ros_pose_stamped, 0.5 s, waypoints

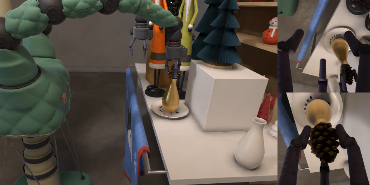R 711 61 221, 12 7 -99, 86 49 14, 51. L 544 188 283, 0 0 -100, 59 81 0, 79. Camera 415 -919 538, 11 91 -40, 99 -10 5
right_pose: {position: {x: 0.7108, y: 0.0610, z: 0.2206}, orientation: {x: 0.503, y: 0.862, z: 0.059, w: 0.036}}
right_gripper: {position: 0.0511}
left_pose: {position: {x: 0.5440, y: 0.1877, z: 0.2832}, orientation: {x: -0.311, y: -0.950, z: 0.000, w: 0.001}}
left_gripper: {position: 0.0795}

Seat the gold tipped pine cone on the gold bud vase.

right_pose: {position: {x: 0.7106, y: 0.0610, z: 0.2199}, orientation: {x: 0.503, y: 0.862, z: 0.059, w: 0.032}}
right_gripper: {position: 0.0864}
left_pose: {position: {x: 0.5441, y: 0.1875, z: 0.2832}, orientation: {x: -0.311, y: -0.951, z: 0.001, w: 0.002}}
